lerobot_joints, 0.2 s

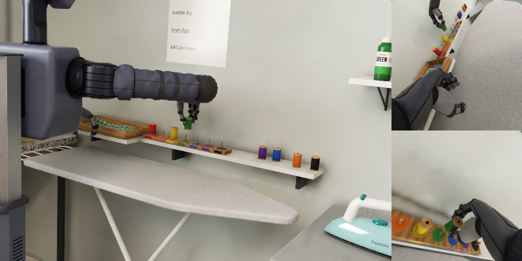R joints 86 49 -88 100 -141 77 -100, 650 -272 1074, 19 -8 -98, 90 -38 20, 24, tips 15 27 125, 24 66 125, 6 66 125, -10 42 56, -22 42 51. L joints 53 52 -61 109 77 -54 -12, 508 134 982, 5 -7 -100, -49 87 -9, 45, tips 15 -17 124, 21 -77 125, 4 -76 126, -13 -78 122, -28 -79 109. Torso joints 767. Base. Camera -1102 -988 1403, 92 35 -19, 37 -93 7
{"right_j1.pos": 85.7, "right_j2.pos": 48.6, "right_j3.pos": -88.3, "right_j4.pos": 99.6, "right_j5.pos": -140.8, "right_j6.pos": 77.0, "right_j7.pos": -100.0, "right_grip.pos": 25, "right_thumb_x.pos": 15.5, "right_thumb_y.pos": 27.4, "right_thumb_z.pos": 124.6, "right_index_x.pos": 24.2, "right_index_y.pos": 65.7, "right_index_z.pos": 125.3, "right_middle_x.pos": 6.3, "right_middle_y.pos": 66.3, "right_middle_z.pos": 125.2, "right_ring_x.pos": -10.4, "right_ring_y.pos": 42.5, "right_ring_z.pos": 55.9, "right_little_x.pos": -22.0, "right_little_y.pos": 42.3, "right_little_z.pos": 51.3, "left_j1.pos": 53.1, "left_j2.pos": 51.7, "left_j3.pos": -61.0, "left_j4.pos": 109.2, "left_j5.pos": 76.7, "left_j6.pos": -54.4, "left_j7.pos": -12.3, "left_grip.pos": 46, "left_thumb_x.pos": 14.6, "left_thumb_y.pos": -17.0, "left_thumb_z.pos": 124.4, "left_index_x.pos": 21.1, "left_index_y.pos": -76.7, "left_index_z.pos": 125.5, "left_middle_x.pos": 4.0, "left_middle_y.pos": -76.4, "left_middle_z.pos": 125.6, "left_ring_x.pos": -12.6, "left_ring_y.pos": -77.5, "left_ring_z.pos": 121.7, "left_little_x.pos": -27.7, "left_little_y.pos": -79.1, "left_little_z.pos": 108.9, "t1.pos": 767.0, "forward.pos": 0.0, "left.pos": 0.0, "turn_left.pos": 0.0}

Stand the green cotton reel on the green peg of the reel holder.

{"right_j1.pos": 85.2, "right_j2.pos": 47.7, "right_j3.pos": -88.5, "right_j4.pos": 99.3, "right_j5.pos": -141.4, "right_j6.pos": 77.2, "right_j7.pos": -99.1, "right_grip.pos": 9, "right_thumb_x.pos": 17.0, "right_thumb_y.pos": 42.4, "right_thumb_z.pos": 120.5, "right_index_x.pos": 22.9, "right_index_y.pos": 58.6, "right_index_z.pos": 123.0, "right_middle_x.pos": 6.2, "right_middle_y.pos": 59.6, "right_middle_z.pos": 123.1, "right_ring_x.pos": -10.1, "right_ring_y.pos": 42.4, "right_ring_z.pos": 56.0, "right_little_x.pos": -21.4, "right_little_y.pos": 41.8, "right_little_z.pos": 51.6, "left_j1.pos": 53.1, "left_j2.pos": 51.7, "left_j3.pos": -61.0, "left_j4.pos": 109.3, "left_j5.pos": 76.6, "left_j6.pos": -54.4, "left_j7.pos": -12.2, "left_grip.pos": 47, "left_thumb_x.pos": 14.8, "left_thumb_y.pos": -17.2, "left_thumb_z.pos": 124.4, "left_index_x.pos": 21.0, "left_index_y.pos": -76.2, "left_index_z.pos": 125.5, "left_middle_x.pos": 4.1, "left_middle_y.pos": -76.2, "left_middle_z.pos": 125.5, "left_ring_x.pos": -12.6, "left_ring_y.pos": -77.6, "left_ring_z.pos": 121.7, "left_little_x.pos": -27.6, "left_little_y.pos": -78.7, "left_little_z.pos": 108.9, "t1.pos": 767.0, "forward.pos": 0.0, "left.pos": 0.0, "turn_left.pos": 0.0}
